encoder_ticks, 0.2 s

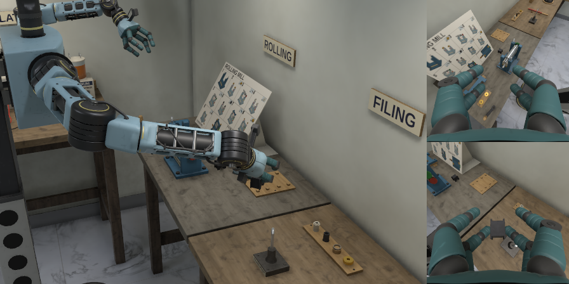R joints 41 88 -53 74 142 -55 14, 514 -507 1059, 59 49 -64, 64 -77 0, 57, tips 19 -37 131, 19 37 131, -19 18 130, -19 -19 130. L joints 48 96 -41 110 -46 61 -143, 462 309 1190, 38 -66 -64, -87 -50 0, 47, tips 19 32 131, 19 -31 131, -19 -31 131, -19 31 131. Torso joints 789. Base. Camera -45 -1477 1681, 37 82 -44, 91 -41 0
2513,3054,1441,2889,3662,1419,2204,57,19,-37,131,19,37,131,-19,18,130,-19,-19,130,2596,3140,1581,3295,1525,2744,424,47,19,32,131,19,-31,131,-19,-31,131,-19,31,131,789,0,0,2048

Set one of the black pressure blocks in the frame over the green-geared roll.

2513,3055,1442,2892,3661,1420,2206,58,19,-37,131,19,37,131,-19,-2,121,-19,2,121,2596,3142,1580,3295,1527,2743,422,47,19,32,131,19,-32,131,-19,-32,131,-19,32,131,789,-2,8,1980
